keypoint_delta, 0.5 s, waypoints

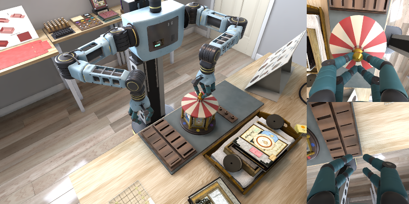R -102 690 586, 0 100 0, -91 0 -41, 22, tips 19 -19 131, 19 19 131, -19 19 131, -19 -19 131. L 198 664 702, -1 100 0, -63 0 78, 11, tips 19 13 129, 19 -14 130, -19 -6 131, -19 4 131. Base. Camera 870, -5 71 70, 100 7 0

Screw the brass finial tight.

R500500500i500501500m500500500r500500500 L503502481527499496476499505t500474485i500538473m500541464r500459463 B500500500
